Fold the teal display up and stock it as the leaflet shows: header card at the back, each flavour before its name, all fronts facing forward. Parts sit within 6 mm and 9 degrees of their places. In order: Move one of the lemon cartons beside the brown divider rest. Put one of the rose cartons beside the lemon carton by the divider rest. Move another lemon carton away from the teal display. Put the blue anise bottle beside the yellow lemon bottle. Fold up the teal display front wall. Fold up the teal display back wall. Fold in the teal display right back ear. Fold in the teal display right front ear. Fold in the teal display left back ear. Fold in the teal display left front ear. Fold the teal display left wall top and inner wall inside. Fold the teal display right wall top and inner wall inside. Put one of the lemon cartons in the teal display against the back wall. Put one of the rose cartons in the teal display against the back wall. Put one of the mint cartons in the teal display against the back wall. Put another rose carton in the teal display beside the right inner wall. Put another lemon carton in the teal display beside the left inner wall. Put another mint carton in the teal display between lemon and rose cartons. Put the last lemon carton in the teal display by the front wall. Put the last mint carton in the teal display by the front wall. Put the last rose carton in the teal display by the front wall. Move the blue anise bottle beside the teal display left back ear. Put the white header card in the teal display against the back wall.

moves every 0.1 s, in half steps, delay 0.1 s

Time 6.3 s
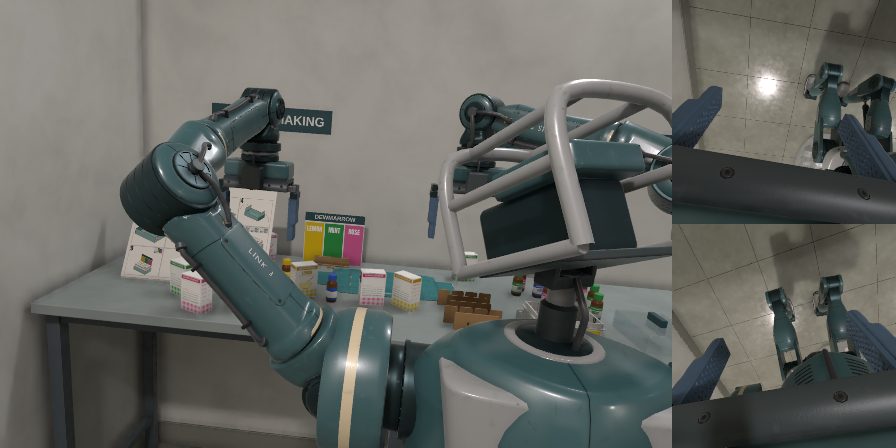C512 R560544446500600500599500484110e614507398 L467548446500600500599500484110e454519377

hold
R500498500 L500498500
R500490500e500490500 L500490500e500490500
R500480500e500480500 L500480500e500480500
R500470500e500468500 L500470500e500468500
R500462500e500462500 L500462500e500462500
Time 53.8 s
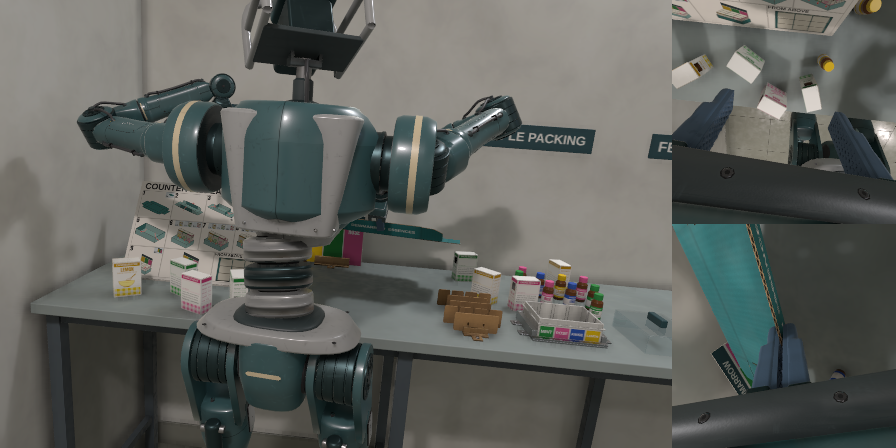C512 R537568572514581557479558422001e590488516 L426534554500600500598501481090e362510526

B496494507
B492488514
B488481521
B484475527
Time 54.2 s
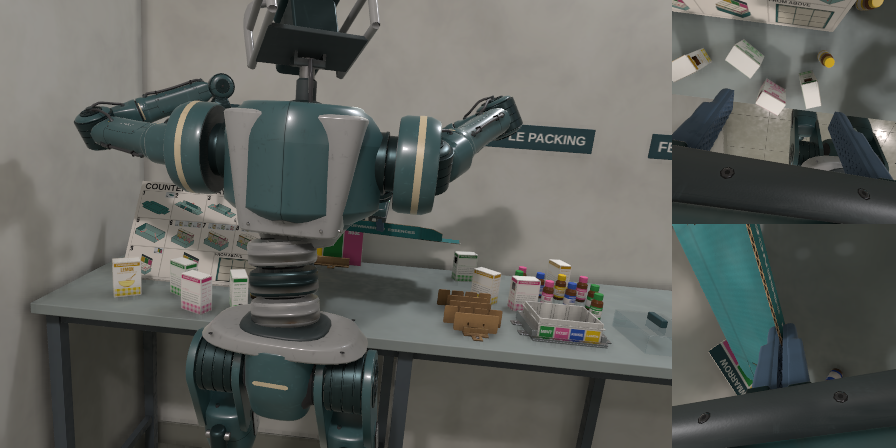C512 R537568571513581557481558421001e591488516 L426534550500600500599500484090e363510522

B481470532
B480467536
B479464539
B478463540
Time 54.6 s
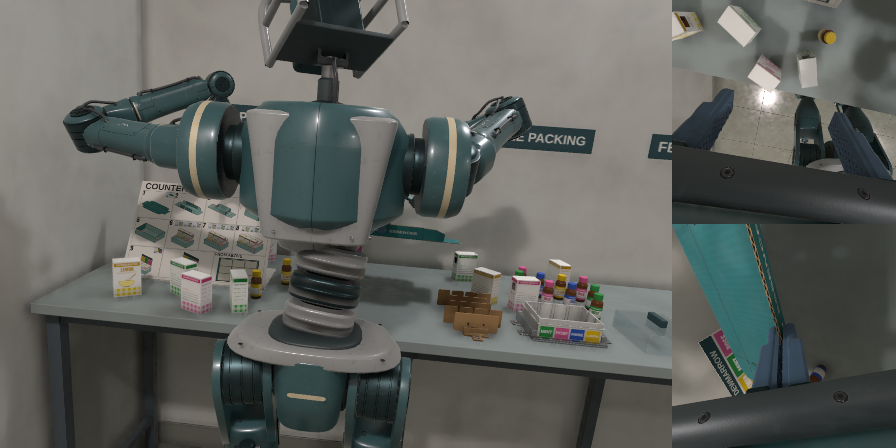C512 R537568566507581558489558420001e596488517 L429534534500600500600500493090e369510502

B478464540
B479466538
B481469535
B483472530
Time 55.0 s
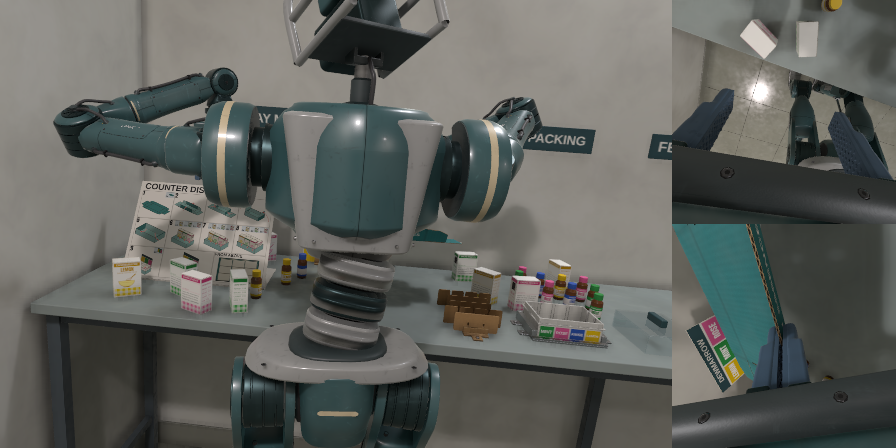C512 R538568560501581558498558419001e603488518 L435534515500600500600500505090e378510477

B486478525
B490484518
B494490511
B497496505
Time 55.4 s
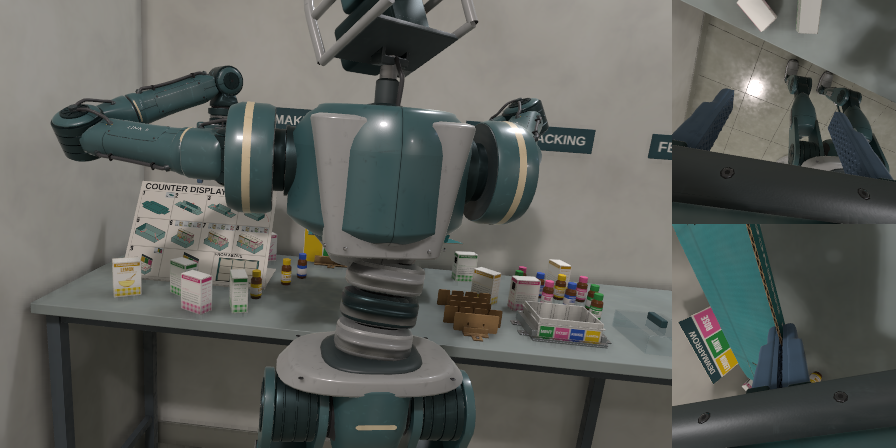C512 R539568556497581558503559419001e607488519 L439534505499600500599501511090e386510461

B498496506
B495490512
B492482522
B488475530
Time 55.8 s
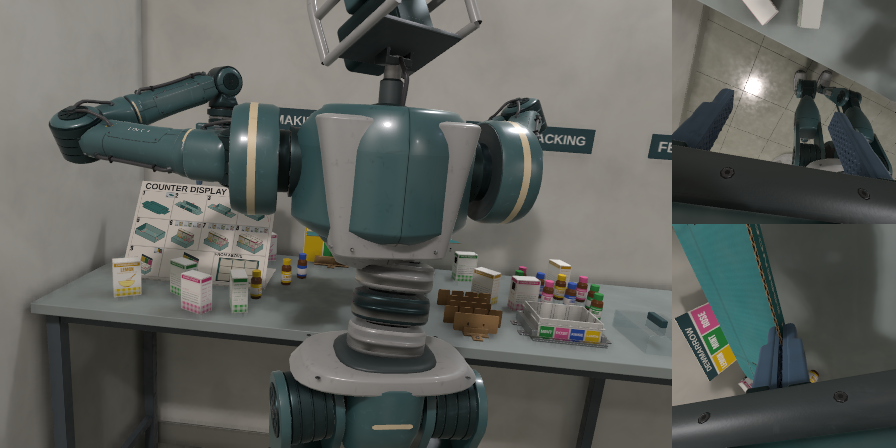C512 R538568556495581558506558419001e608488520 L439534502500600500599500514090e388510457

B486470536
B485467540
B485465543
B484464543
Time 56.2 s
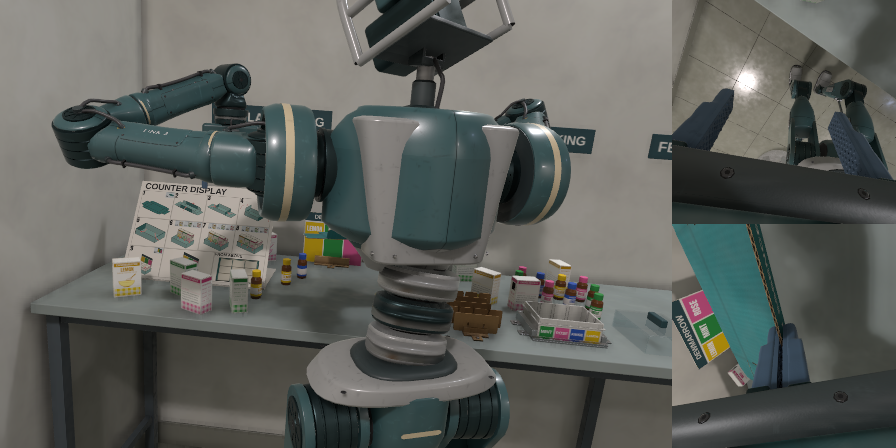C512 R539568553489581557514558420001e611488525 L446534489500600500597500525090e399510440

B484464542
B485467540
B487471536
B490477529
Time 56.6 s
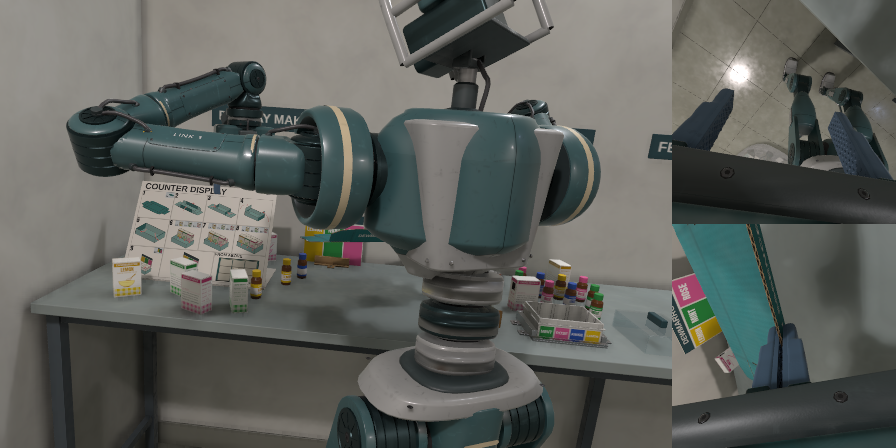C512 R540568550482581556524558422001e615488531 L456534475499600500593501536090e415510420

B492483521
B495489513
hold
hold
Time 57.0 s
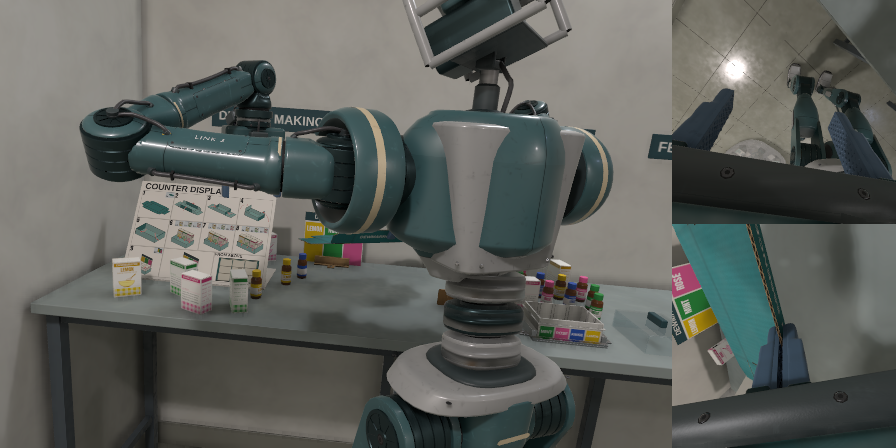C512 R540568549479581555528559424001e616488534 L461534469499600500591501542090e424510411

hold
hold
hold
hold
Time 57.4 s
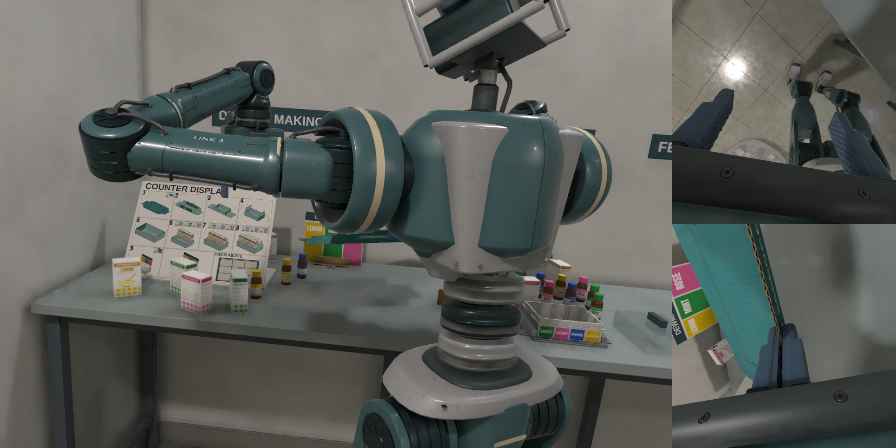C512 R540568549479581555528558424001e616488535 L460534470499600500591500541090e424510411

hold
R497500495
R484500463
R469500426
